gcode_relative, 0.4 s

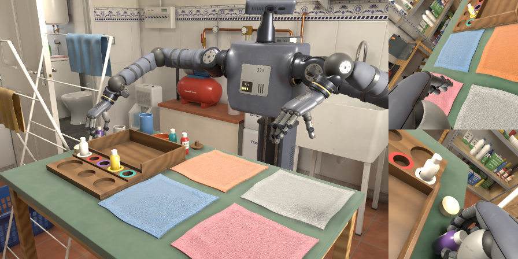R 487 -515 56, 0 0 -100, 99 -15 0, 25, tips 15 27 124, 21 67 125, 3 67 125, -13 62 121, -28 64 109. L 380 280 192, 0 0 -100, -77 64 0, 96, tips 15 12 123, 21 -106 124, 4 -106 125, -13 -107 122, -28 -104 102. Base. Camera 1237 634 507, -73 -61 -32, -64 77 -1

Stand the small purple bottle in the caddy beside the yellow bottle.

T1 G91 G1 X0.1 Y-0.1 Z4.7 A0.0 B0.0 C0.0 S9.8
T1 M100 (middle) 0.4 -1.1 0.2
